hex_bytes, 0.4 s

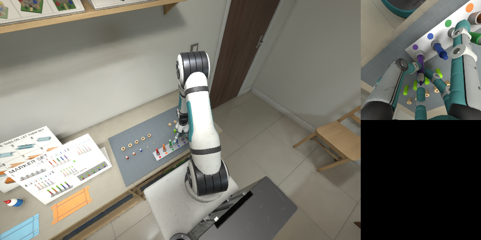R 18 891 536, 0 100 0, -55 0 84, 9, tips 0 -12 145, 97 -31 142, 7 10 144, -8 11 145, -89 -29 145. Base. Camera 1000, 0 80 60, 100 0 0

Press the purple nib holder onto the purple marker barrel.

7F5809813800800800FFF8008008008008008007FD7EE7F5800800800800800800800800800
